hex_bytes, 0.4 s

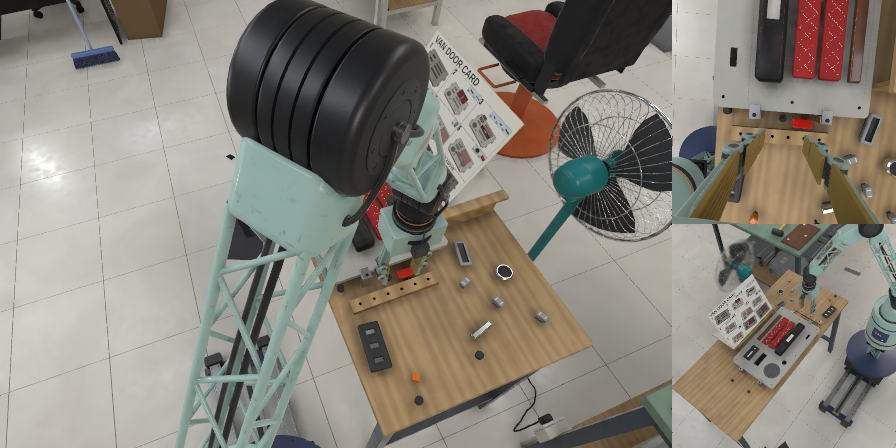R 162 929 500, 1 100 2, 95 -1 31, 74. Base. Camera 1036, 0 82 57, 100 0 0

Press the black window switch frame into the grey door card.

44A5218087FC80C87993F800800800
